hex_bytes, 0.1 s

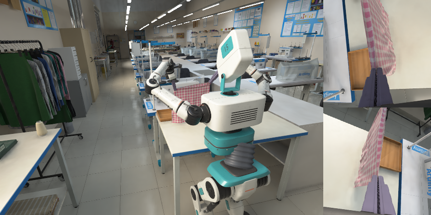R 401 371 1472, -58 80 15, -20 -32 93, 2. L 91 401 1407, 22 91 36, 19 32 -93, 2. Base. Camera 743, -2 37 93, 100 5 0

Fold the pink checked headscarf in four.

82F8297B77EB8067F7FFF8167DA7AF8107FA808FFF800800800
